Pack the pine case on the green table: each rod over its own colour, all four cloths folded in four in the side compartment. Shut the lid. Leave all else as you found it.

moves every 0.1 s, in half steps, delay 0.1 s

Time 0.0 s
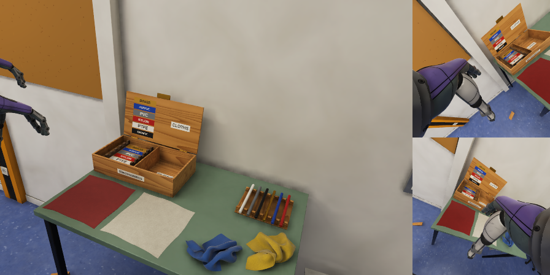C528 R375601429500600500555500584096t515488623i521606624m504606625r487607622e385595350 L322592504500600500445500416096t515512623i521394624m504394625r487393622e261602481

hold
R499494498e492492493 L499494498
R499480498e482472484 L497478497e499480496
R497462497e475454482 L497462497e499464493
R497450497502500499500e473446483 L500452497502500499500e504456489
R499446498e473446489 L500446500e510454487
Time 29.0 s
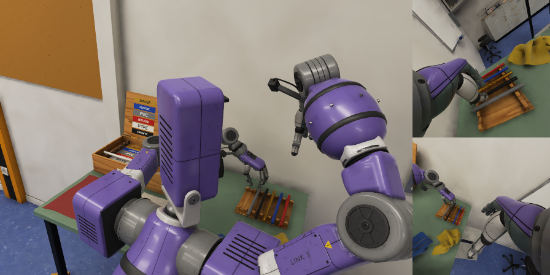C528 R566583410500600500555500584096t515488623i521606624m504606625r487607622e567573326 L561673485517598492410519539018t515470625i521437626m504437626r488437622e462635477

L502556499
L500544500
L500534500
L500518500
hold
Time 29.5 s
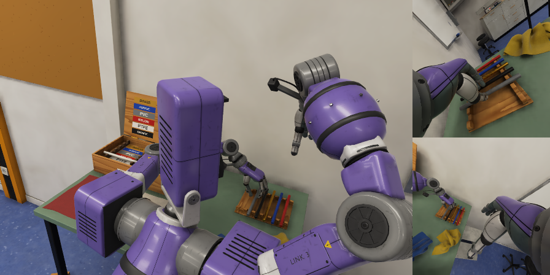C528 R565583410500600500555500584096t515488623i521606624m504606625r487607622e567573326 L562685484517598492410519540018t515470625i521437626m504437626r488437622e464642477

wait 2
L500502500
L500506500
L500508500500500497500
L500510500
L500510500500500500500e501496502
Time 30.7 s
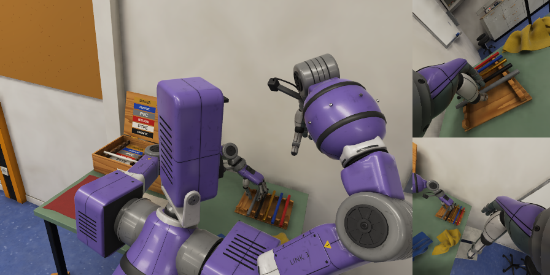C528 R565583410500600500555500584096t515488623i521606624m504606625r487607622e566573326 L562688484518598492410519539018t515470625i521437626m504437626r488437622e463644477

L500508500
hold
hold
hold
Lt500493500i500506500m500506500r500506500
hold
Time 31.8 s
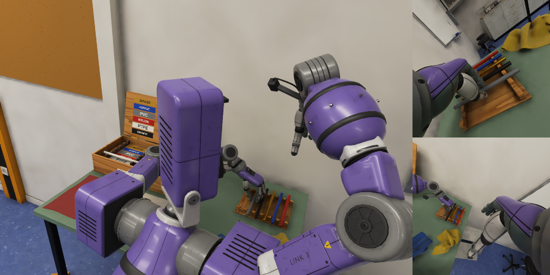C528 R566583410500600500555500584096t515488623i521606624m504606625r487607622e566573326 L562690484518598492410519540009t515466625i521443626m504442626r488443623e464645477

Lt502481493m500505498r500503499
Lr500504498
hold
hold
L500488500
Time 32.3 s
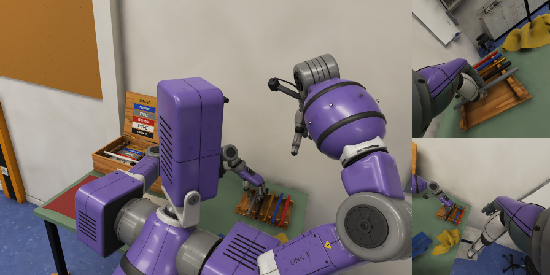C528 R566583410500600500555500584096t515488623i521606624m504606625r487607622e566573326 L562690484518598492410519540007t515464624i521443625m504442625r487443622e464645477

L498474501
L498458501
L497448500
L484438503500496500500
L468434508501492502500e459458507
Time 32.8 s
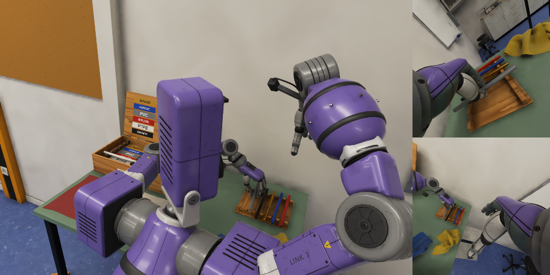C528 R565583410500600500555500584096t515488623i521606624m504606625r487607622e566573326 L561682484518598492410519539006t516464624i521442625m504443625r487444621e463641477

L446434513501486502500t500483494i499511496r501502500e442452511
L430438515501484504500
L420438516499482506500
L419438517501480504500
L414450523501476504500
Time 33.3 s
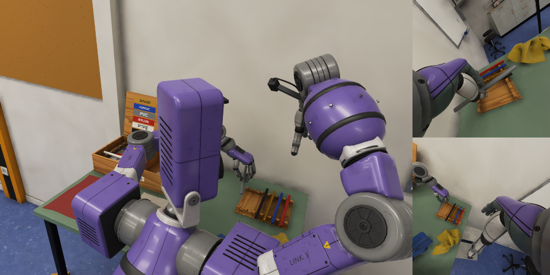C528 R565583410500600500555500584096t515488623i521606624m504606625r487607622e566574326 L547665488516599495405517528007t516464624i521442625m504443625r488444622e447630479

L409464527499474506500e415474486
L409482530498470504500e414482482
L407490534498468504500e413494478
L404496536498466504500e415502474
L402498538500466503500t499483494m500504499r500503499e419502470
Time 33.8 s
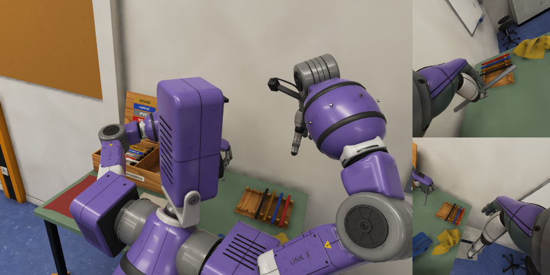C528 R565583410500600500555500584096t515488623i521606624m504606625r487607622e566573326 L522657495513599499401513503007t516464624i521442625m504443625r488444622e423625475

L408498536500468503500
L408498536498468504500
L404498536498466504500
L405498535500466503500
L405496535500466503500
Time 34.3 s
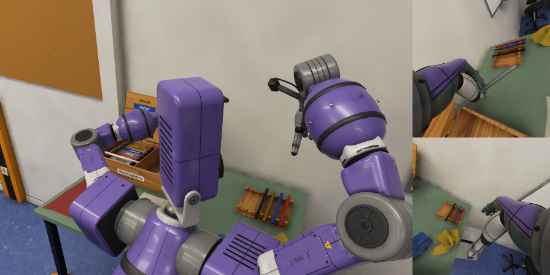C528 R566583410500600500555500584096t515488623i521606624m504606625r487607622e567573326 L496656505511599502405511471007t516464624i521442625m504443625r487444622e403628466

L405496535498466504500
L406498537498468504500
L405498538500466503500
L405498535500466503500
L405496535500466503500
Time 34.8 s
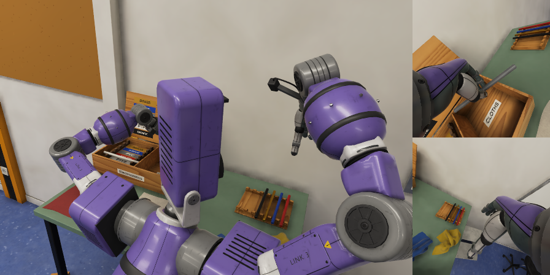C528 R566583410500600500555500584096t515488623i521606624m504606625r487607622e567573326 L470656515508600504418508443006t516464624i521442625m504443625r487444622e391631457

L406498540500468503500
L410500541500470503500
L414504546500474503500t498483494r501504498
L420508551500478500500
L431510555501482502500
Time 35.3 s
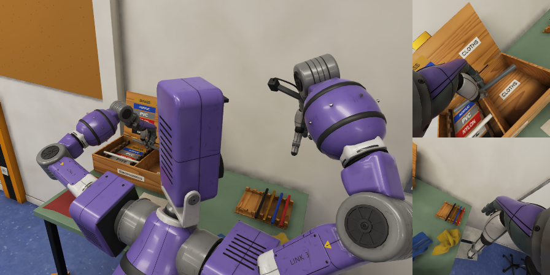C528 R565583410500600500555500584096t515488623i521606624m504606625r487607622e567573326 L445655526505600505438507422006t516464624i521442625m504443625r487444622e385634450

L432512560503484500500r500502499
L435512560503488500500
L435514560503488500500
L443520554503488500500
L451528544503490500500
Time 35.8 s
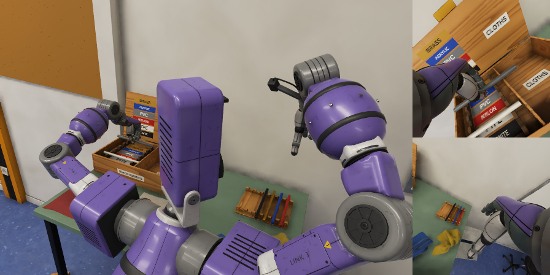C528 R565583410500600500555500584096t515488623i521606624m504606625r487607622e566573326 L427659542504600506450508414006t515464624i521442625m504443625r487444622e387634452

L473536527503494500500
L490538510
L498534501
L500526500
L500514500
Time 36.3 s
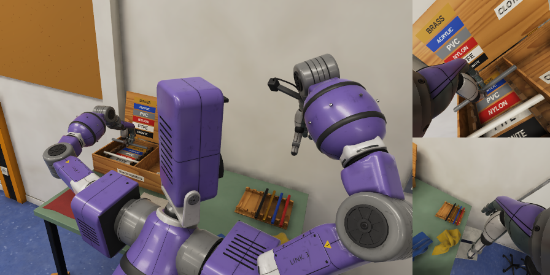C528 R565583410500600500555500584096t515488623i521606624m504606625r487607622e566573326 L420668548504600508454509412006t515464624i521442625m504443625r487444622e388635453

hold
L502500499
hold
hold
L500504500
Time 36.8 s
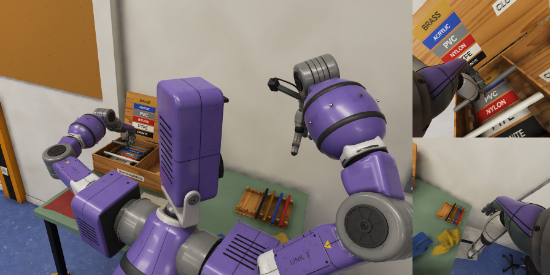C528 R565583410500600500555500584096t515488623i521606624m504606625r487607622e566573326 L420669548504600508454509412006t515464624i521442625m504443625r487444622e387635453

L500510500
L500512500
L501510502
L503510500
L502512499
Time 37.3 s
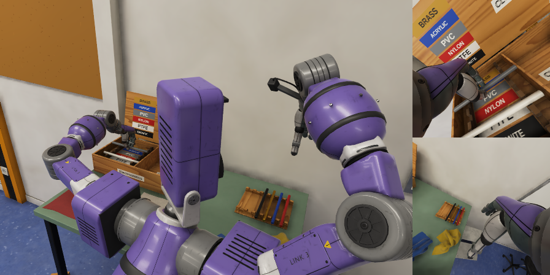C528 R565583410500600500555500584096t515488623i521606624m504606625r487607622e566573326 L420672548504600508454509412006t515464624i521442625m504443625r487444622e387635453

L500512500
L500512500498498501500
L500512500
L500510500
L500508500
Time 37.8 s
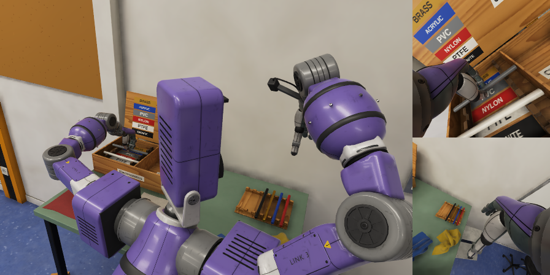C528 R565583410500600500555500584096t515488623i521606624m504606625r487607622e566573326 L420675548503600508455508411006t515464624i521442625m504443625r487444622e387636453

L500506500
L500504500
L500504500
L500506500
L500506500
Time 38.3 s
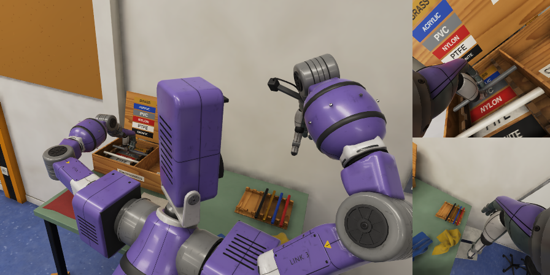C528 R565583410500600500555500584096t515488623i521606624m504606625r487607622e566573326 L420677548503600508455508411006t515464624i521442625m504443625r487444622e387636453

L499506498
L499504498
L500504500
L500500500
hold
hold
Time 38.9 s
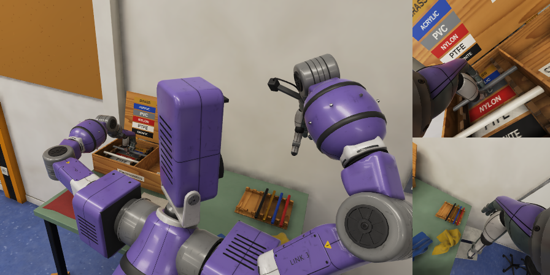C528 R566583410500600500555500584096t515488623i521606624m504606625r487607622e566573326 L420677548503600508455508411006t515464624i521443625m504443625r487444622e387636453

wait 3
Lt499490497i499507498m500503499r501502499
Lt500498500i500501500m500501500r500501500
Lt500501500i500499500m500499500r500499500
Lt500501500i500498500m500498500r500498500
Lt500502500i500498500m500498500r500497500
Lt500502500i500498500m500497500r500497500
Lt500504500i500496500m500496500r500496500
Li500497500r500495500
Lt500502500
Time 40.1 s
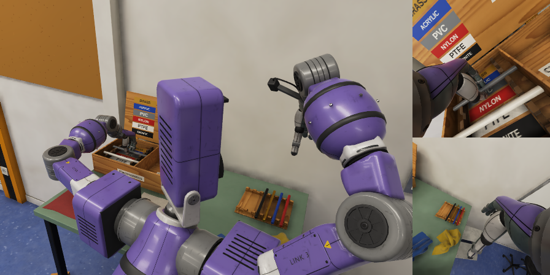C528 R565583410500600500555500584096t515488623i521606624m504606625r487607622e566573326 L420678548503600508455508411014t515468625i521439626m504439626r488440622e387636453

Lr500498500
hold
hold
L500488500
L500474500
L500460500
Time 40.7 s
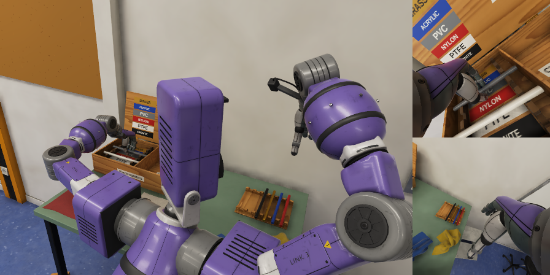C528 R565583410500600500555500584096t515488623i521606624m504606625r487607622e566573326 L420677548503600508455508411018t515470625i521437626m504437626r488436622e387636453

L503448497
L515444490502504499500
L529448479502506499500
L548458461502510499500
L567470446503514497500
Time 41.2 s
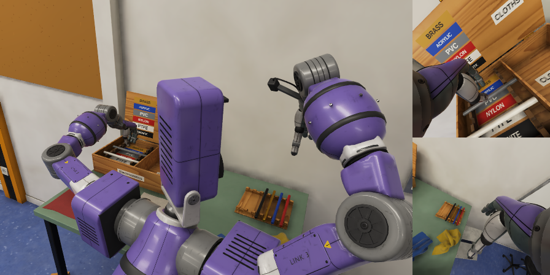C528 R565583410500600500555500584096t515488623i521606624m504606625r487607622e566573326 L423664546504600508453509412018t515470625i521437626m504437626r488436622e387635453

L578474437503516497500
L579478439503516497500
L579480442502518496500
L582484442502520496500
L587488448500524497500
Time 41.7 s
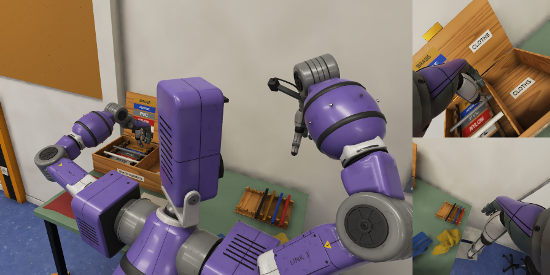C528 R565583410500600500555500584096t515488623i521606624m504606625r487607622e566573326 L443656530507599511441513420018t515470625i521437626m504437626r488436622e384634449

L592494454500528497500
L592500462499530498500
L595502462499530498500
Re501500502 L594502463499530498500e532490533
L596502464502532499500
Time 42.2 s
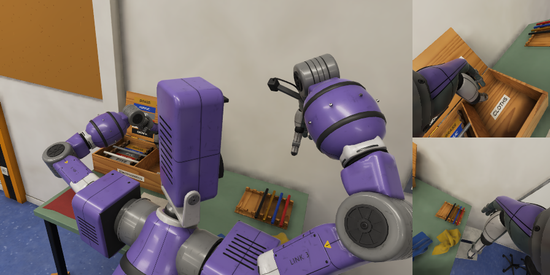C528 R565583410500600500555500584096t515488623i521606624m504606625r487607622e566573326 L468655518511599509424514437018t515470625i521437626m504437626r488436622e389634455

L593500466502532499500
L594506463499532498500
L596504464499530498500
L595502465500530497500
L596502464500532497500e560492539
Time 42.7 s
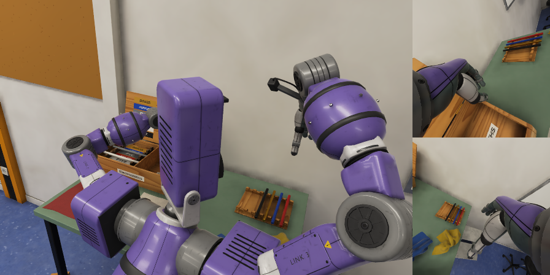C528 R565583410500600500555500584096t515488623i521606624m504606625r487607622e567573326 L493656508514599506409515462018t515470625i521437626m504437626r488436622e401632465

L594502463502532499500
L592502464502530499500
L594504463499530498500
L596502464499530498500
L596502464502532499500e586496524
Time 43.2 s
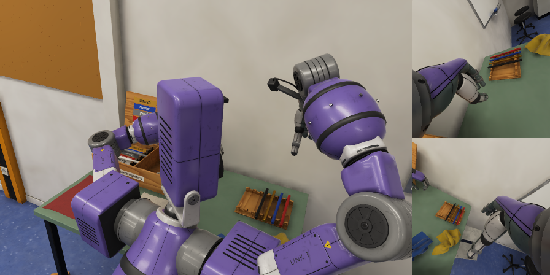C528 R565583410500600500555500584096t515488623i521606624m504606625r487607622e567573326 L519656498516599502402516490018t515470625i521437626m504437626r488436622e419631474

L596502464502532499500e589498518
L596502464500530497500e590500513
L592508464500530497500
L592512467500528497500
L584526471499524498500
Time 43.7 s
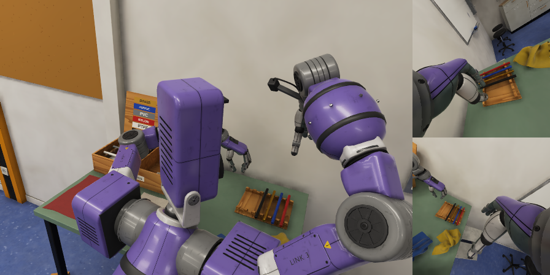C528 R565583410500600500555500584096t515488623i521606624m504606625r487607622e567573326 L545657488517599497403517519018t515470625i521437626m504437626r488436622e445631479

L578538476500520497500
L570548482500518497500e571522486
L566556483500516497500
L544558488502510499500
L525560493502506499500
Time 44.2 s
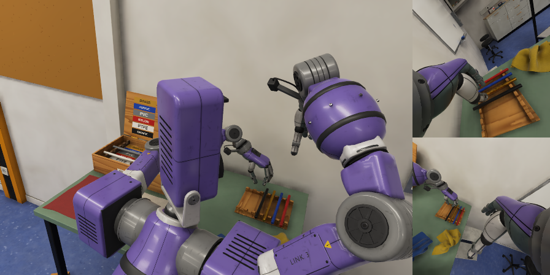C528 R565583410500600500555500584096t515488623i521606624m504606625r487607622e567573326 L566668482517598493409519537018t515470625i521437626m504437626r488436622e467637476

L510556500
L503554500
L500544500
L500532500
L500516500
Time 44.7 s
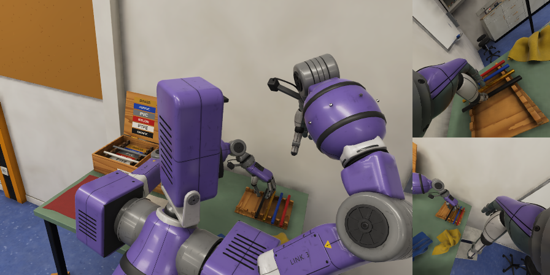C528 R565583410500600500555500584096t515488623i521606624m504606625r487607622e567573326 L569683481518598493410519540018t515470625i521437626m504437626r488436622e470645475

L500506500
hold
hold
hold
L500504500
L500508500
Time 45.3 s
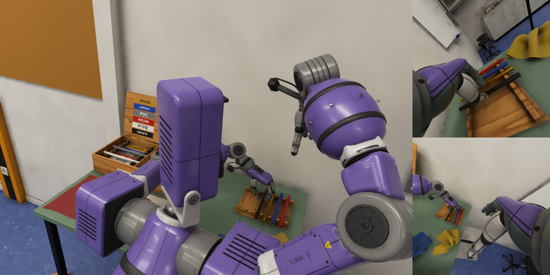C528 R565583410500600500555500584096t515488623i521606624m504606625r487607622e567573326 L569685481518598493410519540018t515470625i521437626m504437626r488436622e470647475

L500510500498500501500
L500510500
L500512500
L498512501e498498501
L500510503
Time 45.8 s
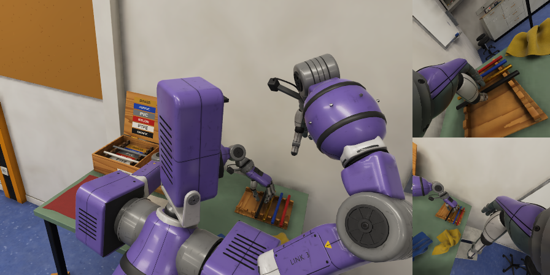C528 R565583410500600500555500584096t515488623i521606624m504606625r487607622e567573326 L569688481517598492410519540018t515470625i521437626m504437626r488436622e471648474

L500508503
L502512499
L500510500
L500506500
hold
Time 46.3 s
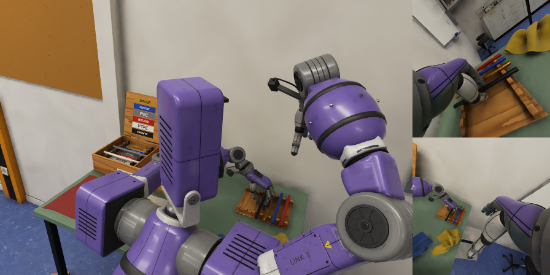C528 R566583410500600500555500584096t515488623i521606624m504606625r487607622e567573326 L569690481517598492410519540018t515470625i521437626m504437626r488436622e471649474

hold
Lt500495500i500504500m500504500r500503500
Lt500493500i500506500m500506500r500505500
Li500506500m500506500r500505500
Lt500494499i500507499m500506499r500506500
Li500503499m500502499r500507500
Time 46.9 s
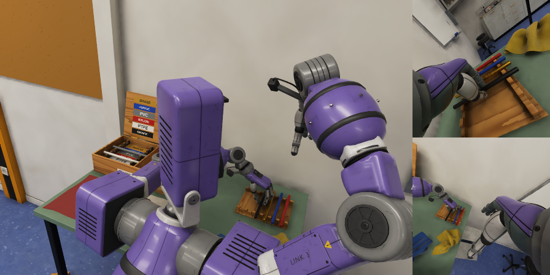C528 R565583410500600500555500584096t515488623i521606624m504606625r487607622e567573326 L569690481517598492410519540009t515466625i521441626m504442626r488441622e471649474

Lt501489496i500505498m501503498r500507500
Lt502482494i499508497m501504498r500503499
Lt502480492i499509496m501505497r501505498
Lt502481493i499510496r501506497
Lr501505498
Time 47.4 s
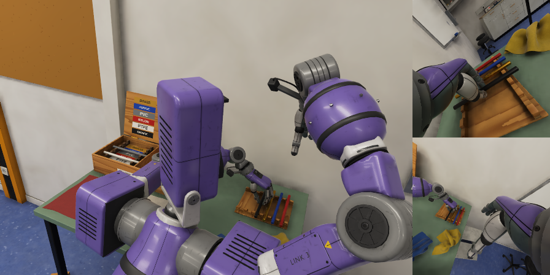C528 R566583410500600500555500584096t515488623i521606624m504606625r487607622e567573326 L569690481517598492410519540006t515464624i521443625m504442625r487443623e471649474

Lm500506498
hold
hold
L500488500
L498474501
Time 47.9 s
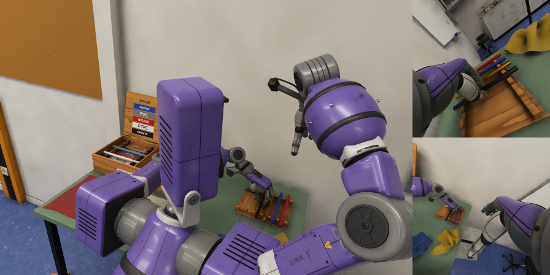C528 R566583410500600500555500584096t515488623i521606624m504606625r487607622e567573326 L569690481517598492410519540006t515464624i521443625m504443626r487443622e471649474

L498458501
L497450500500498500500
L487442503500496500500
L471438508498494501500
L446440513500488503500e443462518
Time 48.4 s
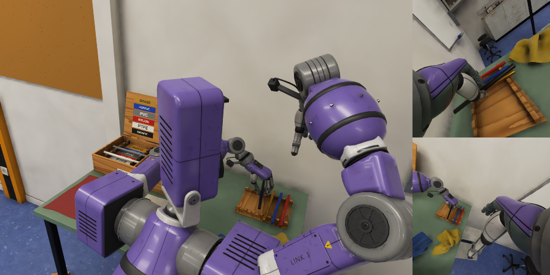C528 R566583410500600500555500584096t515488623i521606624m504606625r487607622e567573326 L567678482517598493409519538006t516464624i521442625m504444625r488445622e469644475

L427442518501484504500e423460519
L418444520501484504500t499482493m500504498e422466514
L417446521500484503500e419468508
L415450522498482504500
L415458525499478506500
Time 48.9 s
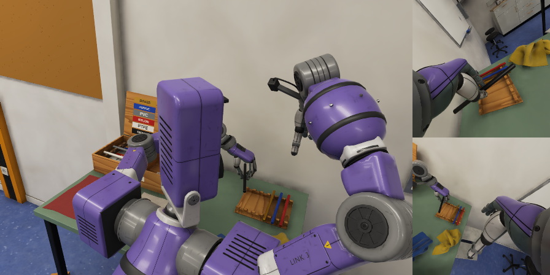C528 R565583410500600500555500584096t515488623i521606624m504606625r487607622e567573326 L547662487515599496404516524006t516464624i521442625m504444625r488445622e449634479

L410470529499474506500
L407482531498472507500
L408492533496470508500e421486484
L406496537498468507500
L408498536498470507500
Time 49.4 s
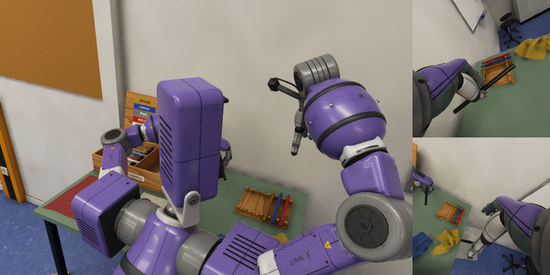C528 R565583410500600500555500584096t515488623i521606624m504606625r487607622e567573326 L522657495511599498401511498006t516464624i521442625m504444625r488445622e427630477

L407498534496470508500
L408498536498468507500
L408496536498468507500
L407496534498468507500
L408496536498468507500t498483494m500503499e448498467
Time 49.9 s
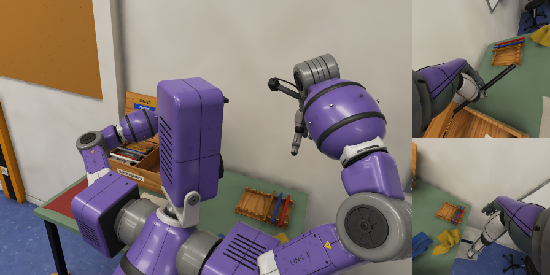C528 R565583410500600500555500584096t515488623i521606624m504606625r487607622e567573326 L497656505506600498405505469006t516464624i521442625m504444625r488445622e409630470

L406498537496468508500e450498466
L406498537498468507500
L405500535498468507500
L408498536498468507500
L406498537496468508500
